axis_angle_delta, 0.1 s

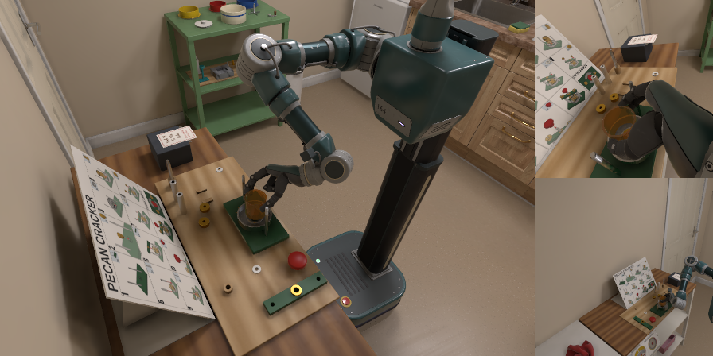R 492 5 109, 77 12 -62, 15 -99 0, 52, tips 15 13 125, 24 79 125, 6 80 125, -10 42 56, -22 42 51. Base. Camera 728 528 746, -32 -64 -70, -90 44 2

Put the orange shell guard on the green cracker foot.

position: 0.0 -0.2 -0.1; rotation: -0.75 0.66 -0.03 0.1; gripper: 3.7; thumb: 0.0 0.8 -0.1; index: 0.0 -0.4 -0.1; middle: 0.0 -0.5 -0.1; ring: 0.0 0.0 0.0; little: 0.1 0.0 0.0
base: 0.0 0.0 0.0
